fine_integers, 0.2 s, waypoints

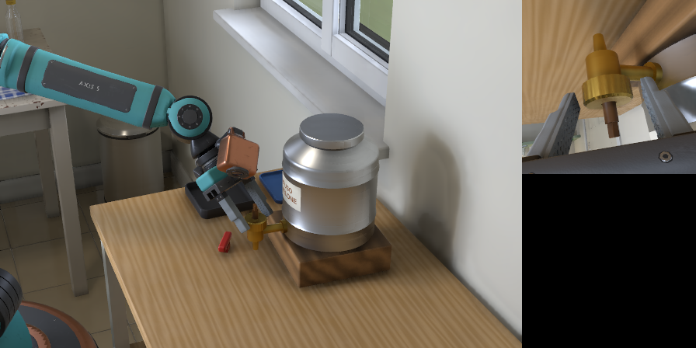R 678 -123 961, 57 -41 -72, 58 81 0, 60. Camera 767 -1520 1843, -5 87 -49, 100 5 -1
67843,-12335,96131,7313,22755,-2977,5996

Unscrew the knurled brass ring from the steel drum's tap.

67990,-12358,96278,11639,21128,-4839,5995
